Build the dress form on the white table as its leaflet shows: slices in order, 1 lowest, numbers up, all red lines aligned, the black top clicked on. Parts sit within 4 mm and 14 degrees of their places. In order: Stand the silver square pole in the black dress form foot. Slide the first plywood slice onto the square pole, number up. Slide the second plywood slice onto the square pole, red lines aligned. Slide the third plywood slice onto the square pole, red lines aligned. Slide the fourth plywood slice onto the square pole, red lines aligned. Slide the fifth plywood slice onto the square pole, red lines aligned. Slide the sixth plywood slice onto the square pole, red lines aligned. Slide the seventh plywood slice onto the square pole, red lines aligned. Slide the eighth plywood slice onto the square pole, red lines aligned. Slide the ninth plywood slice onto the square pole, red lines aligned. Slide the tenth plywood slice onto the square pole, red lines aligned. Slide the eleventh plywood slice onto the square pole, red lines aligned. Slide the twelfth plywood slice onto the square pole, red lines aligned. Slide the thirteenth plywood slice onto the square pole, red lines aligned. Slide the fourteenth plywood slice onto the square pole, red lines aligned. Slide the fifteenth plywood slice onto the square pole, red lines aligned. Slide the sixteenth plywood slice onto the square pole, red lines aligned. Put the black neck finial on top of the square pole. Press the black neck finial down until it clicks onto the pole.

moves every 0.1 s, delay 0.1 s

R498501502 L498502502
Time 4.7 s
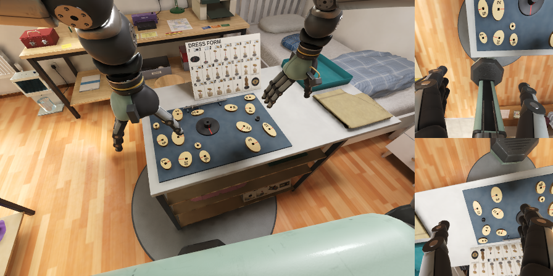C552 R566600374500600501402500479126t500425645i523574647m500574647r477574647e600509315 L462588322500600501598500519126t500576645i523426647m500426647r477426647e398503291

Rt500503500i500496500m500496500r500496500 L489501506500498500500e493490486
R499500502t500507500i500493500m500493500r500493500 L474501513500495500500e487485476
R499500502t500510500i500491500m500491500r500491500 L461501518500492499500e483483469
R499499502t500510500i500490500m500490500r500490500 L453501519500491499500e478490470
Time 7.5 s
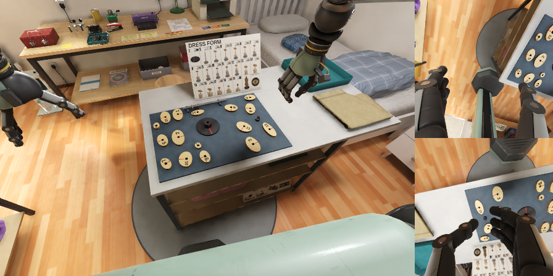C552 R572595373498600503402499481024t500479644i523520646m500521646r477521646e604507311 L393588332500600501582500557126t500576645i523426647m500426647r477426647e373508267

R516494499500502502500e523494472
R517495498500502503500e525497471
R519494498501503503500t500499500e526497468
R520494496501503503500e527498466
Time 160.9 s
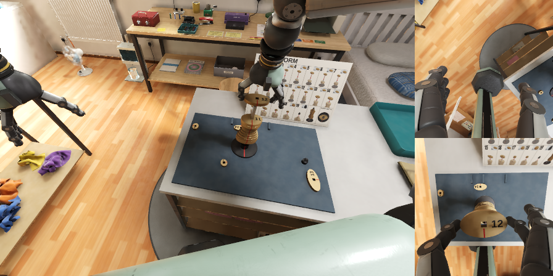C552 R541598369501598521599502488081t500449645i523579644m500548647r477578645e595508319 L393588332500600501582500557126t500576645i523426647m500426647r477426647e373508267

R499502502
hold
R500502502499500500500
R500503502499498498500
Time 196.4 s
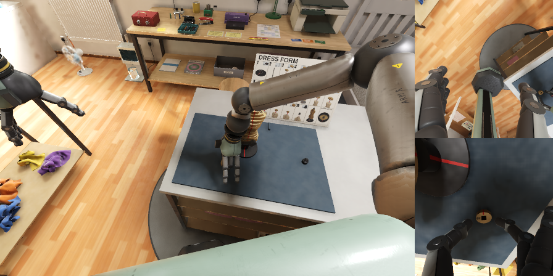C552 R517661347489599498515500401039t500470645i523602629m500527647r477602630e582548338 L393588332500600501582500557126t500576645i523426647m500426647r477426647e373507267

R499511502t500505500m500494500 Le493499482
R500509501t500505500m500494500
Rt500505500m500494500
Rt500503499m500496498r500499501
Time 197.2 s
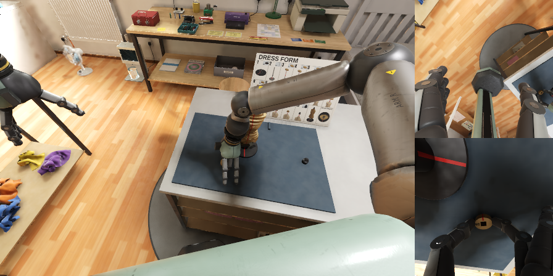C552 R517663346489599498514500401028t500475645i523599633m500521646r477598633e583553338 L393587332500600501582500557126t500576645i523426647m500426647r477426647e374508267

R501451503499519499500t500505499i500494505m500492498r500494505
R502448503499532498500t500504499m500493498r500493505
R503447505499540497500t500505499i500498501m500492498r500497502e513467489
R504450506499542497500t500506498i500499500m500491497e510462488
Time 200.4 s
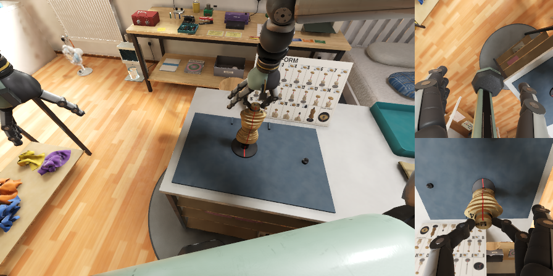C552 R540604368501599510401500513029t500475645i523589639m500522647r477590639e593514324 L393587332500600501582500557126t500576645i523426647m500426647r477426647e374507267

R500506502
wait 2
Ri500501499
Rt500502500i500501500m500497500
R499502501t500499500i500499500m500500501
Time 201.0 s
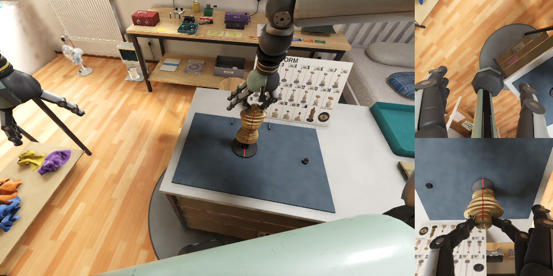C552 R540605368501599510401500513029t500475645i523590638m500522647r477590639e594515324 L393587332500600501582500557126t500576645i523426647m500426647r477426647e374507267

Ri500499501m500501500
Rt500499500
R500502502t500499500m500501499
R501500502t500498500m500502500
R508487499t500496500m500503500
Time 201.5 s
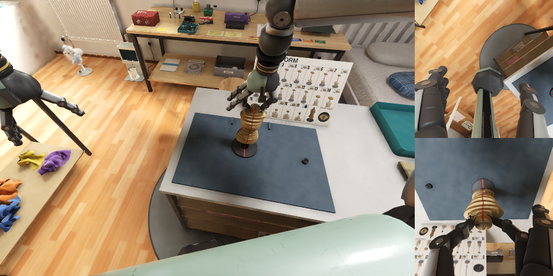C552 R540605368501599510401500513032t500473645i523590639m500523647r477590639e594515324 L393587332500600501582500557126t500576645i523426647m500426647r477426647e374507267

R518475495500501500500t500497500i500504497m500504500r500504497
R536477489500505501500t500499500i500507495r500507495e541491465
R551487485498509501500i500509493r500509494e549495457
R558497484498512501500i500508494r500507494e550503454
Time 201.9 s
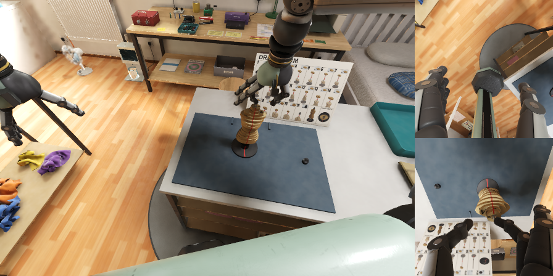C552 R552596364501599510402499518038t500471645i523594636m500527647r477595635e606512314 L393588332500600501582499557126t500576645i523426647m500426647r477426647e374508267

R559505485498514501500i500506495r500505496e551514455
R557516486497515502500r500504496e550526458
R553527487497516501500i500502498r500504496e545533461
R546538489497516501500r500503497e538537465
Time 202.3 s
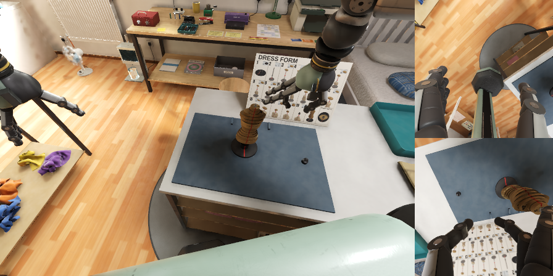C552 R576600357500600507408497538039t500471645i523600631m500527647r477600632e622521301 L393588333500600501582500557126t500576645i523426647m500426647r477426647e373508267

R539546490497515501500i500503497r500502498e532541470
R530553493497515500500e528545475
R524558494498515500500e524549477
R522560496498515500500e521549478
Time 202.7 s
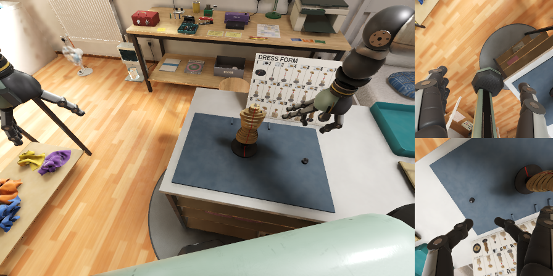C552 R592620352500600503419498559039t500471645i523600631m500527647r477599633e630536297 L393587333500600501582500557126t500576645i523426647m500426647r477426647e373508267

R520560496498515500500r500502498e517543479
R518558496499512500500e515536479
R514554497499507500500e513529481
R511544498500504500500r500505495
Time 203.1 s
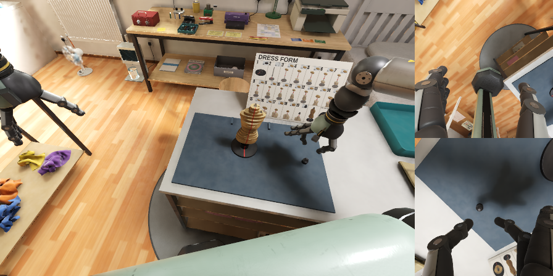C552 R601646350500600500432500573039t500471645i523600631m500527647r477597634e632550296 L393587332500600501582500557126t500576645i523426647m500426647r477426647e373508267

R506530500
R502515501
R500507501
hold
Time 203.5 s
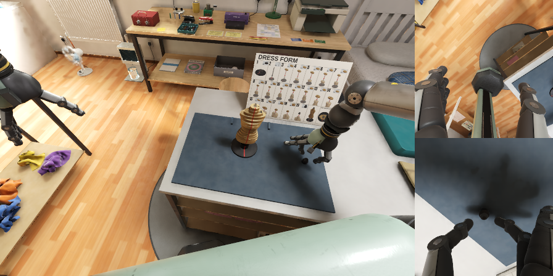C552 R603656349500600501433499575039t500471645i523600631m500527647r477598633e631552297 L393587332500600501582500557126t500576645i523426647m500426647r477426647e373507267

hold
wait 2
R499501501
R499500501
hold
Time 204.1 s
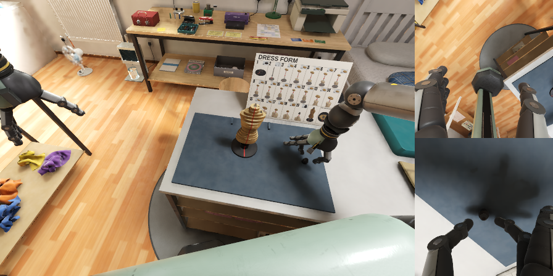C552 R603656349500600501433499575039t500471645i523600631m500527647r477598633e632552297 L393587332500600501582500557126t500576645i523426647m500426647r477426647e373507267

hold
R500502502
hold
R500506501t500504500i500502498m500496500
R500514501t500505500m500494500
R500518501499500500500t500505500e507508486 Le492499482
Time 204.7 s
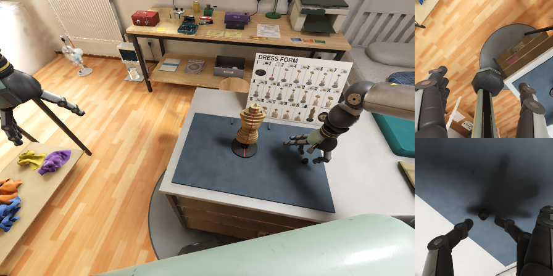C552 R603657349500600501433499575035t500472645i523600632m500526647r477598633e631552298 L393587333500600501582500557126t500576645i523426647m500426647r477426647e373507267

R500517501t500505500i500503497m500494500
R500513501t500505500m500494500
R500508502t500505500m500494500
R500506501t500505500m500494500
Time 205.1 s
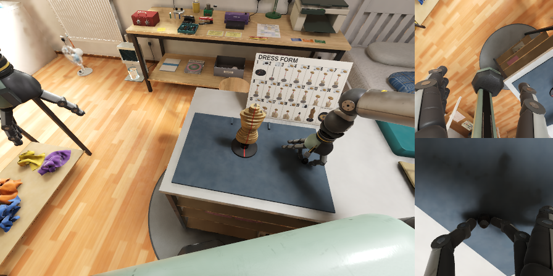C552 R603663349500600500433500575023t500478645i523599632m500519647r477598633e630554299 L393587332500600501582500557126t500576645i523426647m500426647r477426647e373508267

Rt500501500m500498499
Rt500504498i500502498m500493497r500503497
Rt500506497i500498501m500489495r500499500
R498492502500499500500i500495504m500490496r500496503
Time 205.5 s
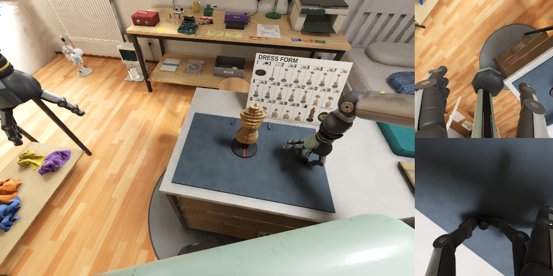C552 R603664349500600500433499575020t500479645i523599633m500517647r477598633e630555299 L393587333500600501582500557126t500576645i523426647m500426647r477426647e373508267

R493473504t500506498i500495504m500490497r500496503
R487456506500495500500i500496503r500497502
R481449507499490500500r500499501
R476446510499485500500i500498502e505485490
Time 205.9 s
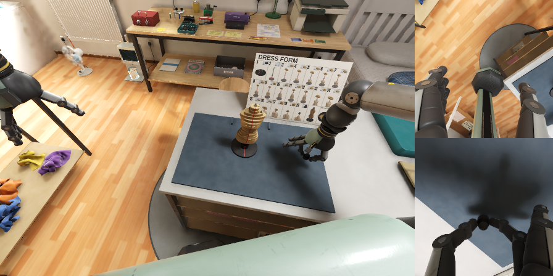C552 R599650350499600501429499571019t500480644i523591638m500516647r477589640e631551297 L393587332500600501582500557126t500576645i523426647m500426647r477426647e373508267

R474447511499483500500e501482496
R474450511499482499500r500500499e500479498
R476456509499483499500e498473498
R477460508499485500500e496467497
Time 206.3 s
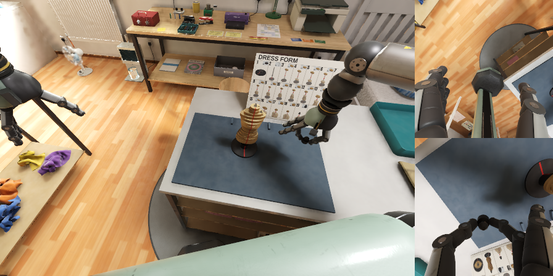C552 R588627354499600501414499550019t500480644i523588641m500516647r477588641e627540302 L393587332500600501582500557126t500576645i523426647m500426647r477426647e373508267

R474457510499485500500e493464498
R471454511499483500500e489463499
R466454513499481500500e486463500
R461456515499481500500e480460501
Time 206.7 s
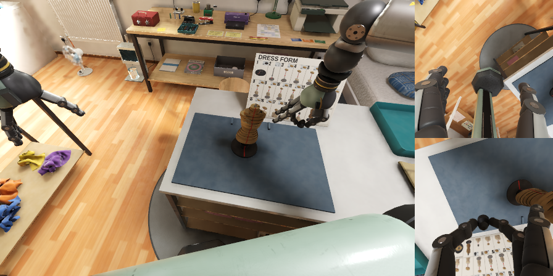C552 R576608357499600500404499527019t500480644i523588641m500516647r477584643e618523308 L393587332500600501582500557126t500576645i523426647m500426647r477426647e373507267

R454463517500484500500e473457502
R449474518500488500500e470465505
R448489518499494500500e472479510
R449504518499498501500e474491514
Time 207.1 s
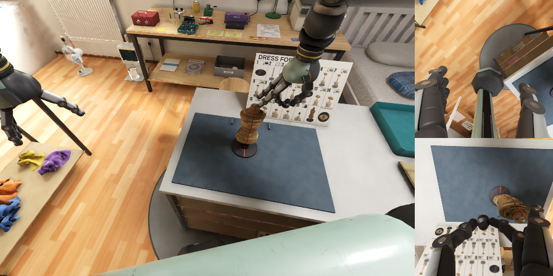C552 R556593364500600500400500505019t500480644i523588641m500516647r477584643e600509316 L393587332500600501582500557126t500576645i523426647m500426647r477426647e374507267

R458512516e482496510
R472513512
R485508506
R495504503
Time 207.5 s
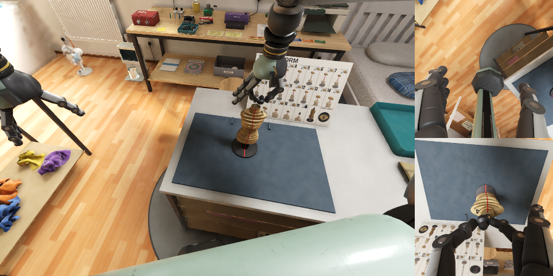C552 R542597368499600499400499505019t500480644i523588641m500516647r477584643e590509322 L393588332500600501582500557126t500576645i523426647m500426647r477426647e374508267

hold
hold
R501501503500500500500
hold
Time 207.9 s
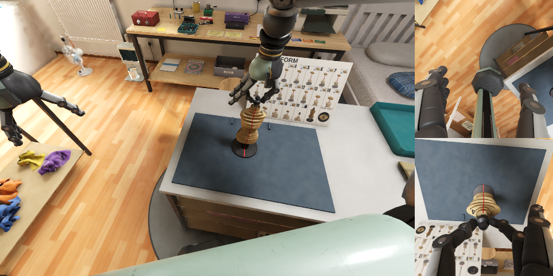C552 R540598369499600499400499505019t500480644i523588641m500516647r477584643e589510323 L393587332500600501582500557126t500576645i523426647m500426647r477426647e373508267

hold
R501501503
hold
hold
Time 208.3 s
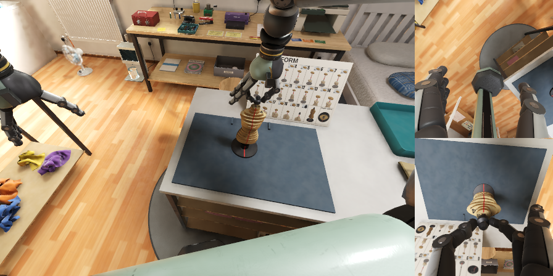C552 R540598369499600500400499505019t500480644i523588641m500516647r477584643e590510323 L393587332500600501582500557126t500576645i523426647m500426647r477426647e373508267

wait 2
R499503502500500501500
R499505502500500502500
R500506502
R500506503
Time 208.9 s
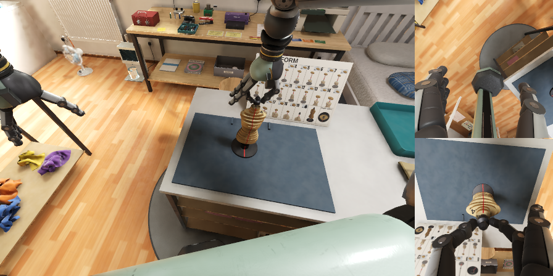C552 R540599369497600500400497505019t500480644i523588641m500516647r477584643e591511323 L393587332500600501582500557126t500576645i523426647m500426647r477426647e373508267

R500505503
R499505502
R499505502
R500505502
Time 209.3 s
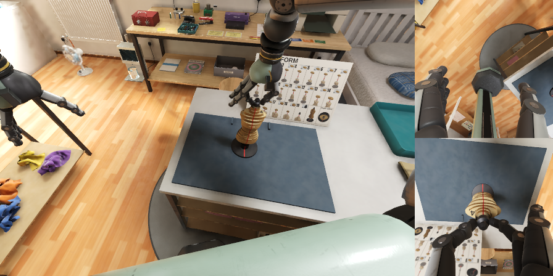C552 R540601369497600500400497505019t500480644i523588641m500516647r477584643e591512323 L393587332500600501582500557126t500576645i523426647m500426647r477426647e373508267

hold
hold
Ri500501499m500491497r500505497
R500502503t500502500i500501500m500496499r500502499
Rt500499500m500501500r500499500
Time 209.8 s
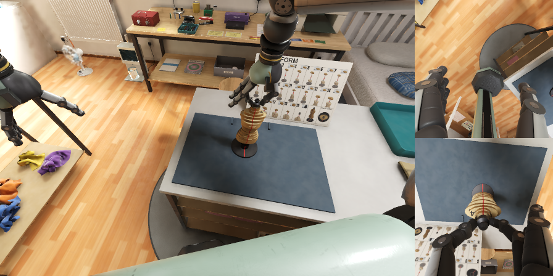C552 R540601369497600500400497505019t500480644i523587641m500517647r477585642e591512324 L393587332500600501582500557126t500576645i523426647m500426647r477426647e373508267

Ri500501499r500498501
Rt500499500m500501500
Rt500499500i500499501
Rt500497500i500501499m500503500r500504498
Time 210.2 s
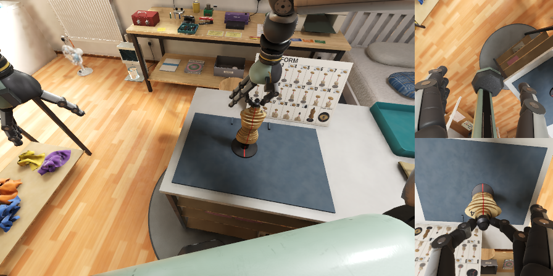C552 R540601369497600500400497505023t500478645i523588641m500518647r477584643e591512324 L393587332500600501582500557126t500576645i523426647m500426647r477426647e373508267

Rt500494500i500506496m500507500r500506496
R500498502i500509493r500511492
R500494501t500497500i500509494
R500489502i500505496r500511492
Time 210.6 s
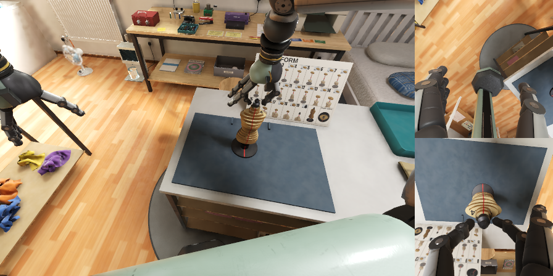C552 R540600369497600500400497505034t500473645i523593637m500525647r477593637e591512323 L393587332500600501582500557126t500576645i523426647m500426647r477426647e373508267

R499485502499500499500i500508493r500508493
R499485502r500506495
R499489502500500498500i500506495
hold
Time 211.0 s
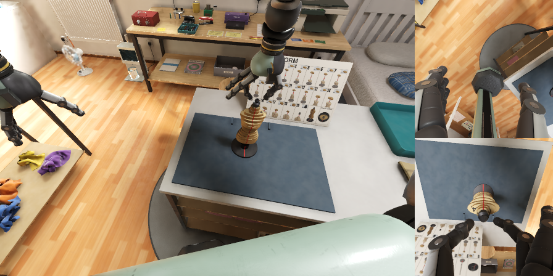C552 R540593369499600500400499505035t500473645i523601630m500525647r477602630e589509322 L393587332500600501582500557126t500576645i523426647m500426647r477426647e373508267

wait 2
R500501502
hold
R499501501
hold
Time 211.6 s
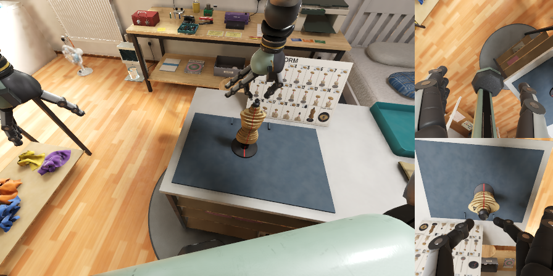C552 R540593369499600500400499505035t500473645i523602629m500525647r477602629e589508322 L393587332500600501582500557126t500576645i523426647m500426647r477426647e373508267

hold
hold
R500502503t500503500m500496500
Rt500505500m500494500
hold
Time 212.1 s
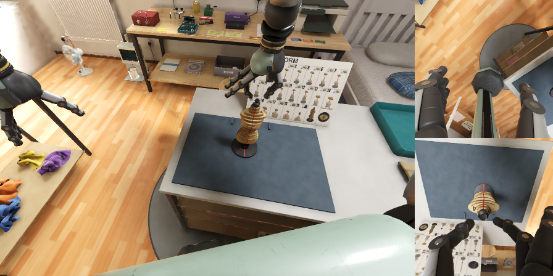C552 R540593369499600500400499505032t500474645i523602629m500524647r477602629e589508322 L393587332500600501582500557126t500576645i523426647m500426647r477426647e373508267

R500502502t500505500m500494500
Rt500505500m500494500
Rt500505500m500494499
Rt500505500m500494499
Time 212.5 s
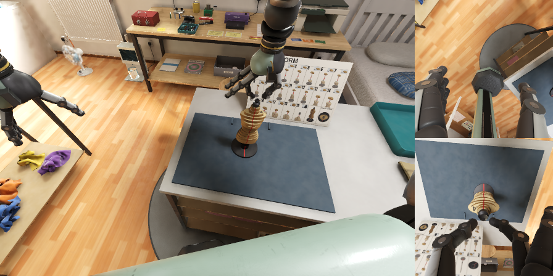C552 R540593369499600500400499505017t500480645i523602629m500516647r477602629e589508322 L393587332500600501582500557126t500576645i523426647m500426647r477426647e373508267

Rt500505500m500495500
Rt500504500m500496500
Rt500504500m500496500
Rt500504500m500495500
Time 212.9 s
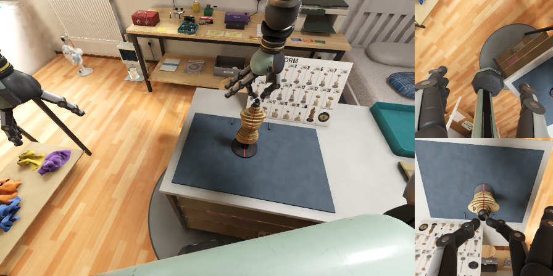C552 R540593369499600500400499505007t500485645i523602629m500510646r477602629e589508322 L393587332500600501582500557126t500576645i523426647m500426647r477426647e373508267

Rt500504500m500495500
Rt500504500m500495500
Rt500504500
R500504502t500504500
